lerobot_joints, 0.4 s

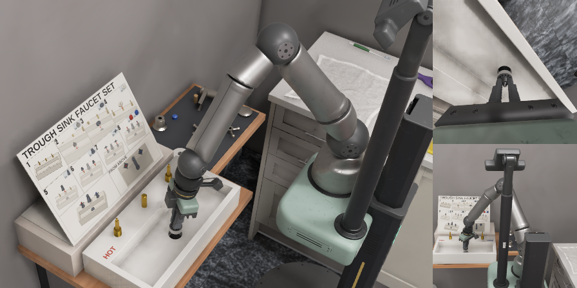R joints -30 33 25 118 -33 25 27, 349 376 89, 11 13 -99, -79 61 0, 12. Torso joints 539. Camera -207 1254 1382, 33 -64 -69, -85 -52 7
{"j1.pos": -30.1, "j2.pos": 33.3, "j3.pos": 24.8, "j4.pos": 117.5, "j5.pos": -32.6, "j6.pos": 25.0, "j7.pos": 26.9, "grip.pos": 11, "t1.pos": 539.2}

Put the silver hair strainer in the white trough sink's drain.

{"j1.pos": -30.9, "j2.pos": 34.2, "j3.pos": 23.8, "j4.pos": 117.4, "j5.pos": -33.2, "j6.pos": 24.2, "j7.pos": 27.4, "grip.pos": 0, "t1.pos": 539.2}
